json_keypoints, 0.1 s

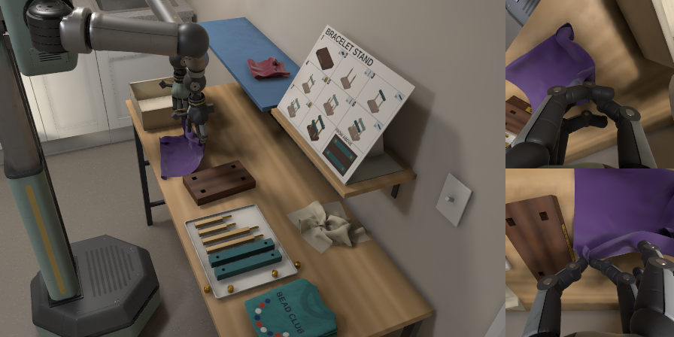R 493 -114 133, 6 -2 -100, -2 100 -2, 1, tips 0 -12 145, 23 77 145, 0 6 145, -23 77 145. L 487 74 133, 3 -3 -100, 70 72 0, 1, tips 0 9 144, 23 18 115, 0 -9 146, -23 18 115. Base. Camera 81 -1495 1113, 33 72 -61, 92 -39 3
{"right": {"points": [485.6, -112.4, 252.8, 493.1, -124.6, 133.2, 492.7, -103.9, 132.9], "thumb": [0.0, -11.9, 144.7], "index": [23.0, 77.4, 145.2], "middle": [0.0, 6.4, 145.5], "ring": [-23.0, 77.3, 144.9]}, "left": {"points": [483.1, 77.2, 252.9, 494.2, 81.1, 133.0, 479.8, 66.2, 133.0], "thumb": [0.0, 8.9, 144.3], "index": [23.0, 18.5, 115.4], "middle": [0.0, -9.5, 146.3], "ring": [-23.0, 18.5, 115.3]}, "base": [0.0, 0.0, 0.000]}

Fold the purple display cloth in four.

{"right": {"points": [488.7, -112.7, 248.9, 496.5, -124.5, 129.3, 496.1, -104.6, 129.0], "thumb": [0.0, -4.7, 141.5], "index": [23.0, 77.3, 145.2], "middle": [0.0, -2.6, 141.5], "ring": [-23.0, 77.4, 144.9]}, "left": {"points": [485.3, 76.5, 249.0, 496.4, 80.1, 129.1, 482.5, 65.8, 129.1], "thumb": [0.0, 6.4, 143.4], "index": [23.0, 18.6, 115.4], "middle": [0.0, -3.0, 143.3], "ring": [-23.0, 18.6, 115.3]}, "base": [0.0, 0.1, 0.000]}
